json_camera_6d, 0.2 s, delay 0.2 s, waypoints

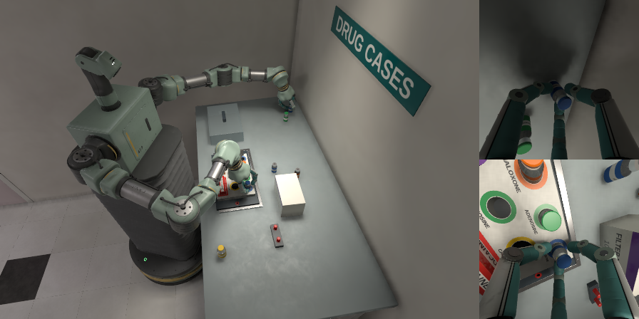R 33 111 1104, 33 60 73, 76 29 -58, 29, tips 0 -22 146, 21 12 146, -19 11 146. L 292 -305 1478, 40 50 77, 55 -80 23, 24, tips 0 19 147, 17 -10 147, -18 -10 147. Base. Camera 947, -4 -67 -74
{"right": {"position": [0.033, 0.111, 1.104], "rotation": [0.558, -0.748, 0.360, 0.762, 0.290, -0.579], "gripper": 0.029, "thumb": [0.000, -0.022, 0.146], "index": [0.021, 0.012, 0.146], "middle": [-0.019, 0.011, 0.146]}, "left": {"position": [0.292, -0.305, 1.478], "rotation": [-0.734, -0.325, 0.596, 0.546, -0.804, 0.234], "gripper": 0.024, "thumb": [0.000, 0.019, 0.147], "index": [0.017, -0.010, 0.147], "middle": [-0.018, -0.010, 0.147]}, "base": [0.000, 0.000, 0.000]}

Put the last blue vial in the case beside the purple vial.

{"right": {"position": [0.025, 0.091, 1.054], "rotation": [0.558, -0.748, 0.360, 0.762, 0.290, -0.579], "gripper": 0.041, "thumb": [0.000, -0.028, 0.146], "index": [0.025, 0.014, 0.147], "middle": [-0.025, 0.015, 0.146]}, "left": {"position": [0.292, -0.305, 1.477], "rotation": [-0.734, -0.325, 0.596, 0.546, -0.804, 0.235], "gripper": 0.006, "thumb": [0.000, 0.010, 0.144], "index": [0.007, -0.004, 0.142], "middle": [-0.009, -0.005, 0.142]}, "base": [0.000, 0.000, -0.001]}
